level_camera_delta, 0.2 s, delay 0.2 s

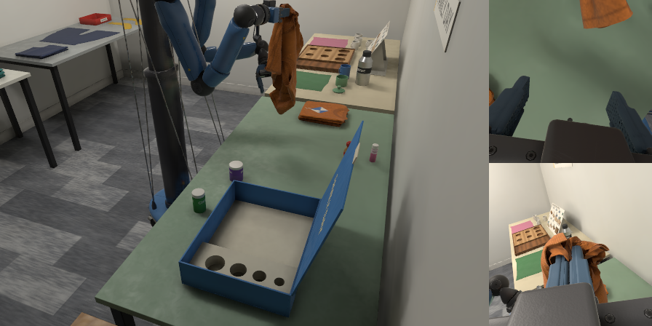R 150 292 1474, 68 9 72, 73 0 -69, 6. L 129 686 1693, 23 69 -69, -95 1 -30, 94. Base. Camera 881, 0 55 83, 100 1 0

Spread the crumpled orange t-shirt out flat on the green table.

R514500495500500500494 L513502484500485500500 B500500500
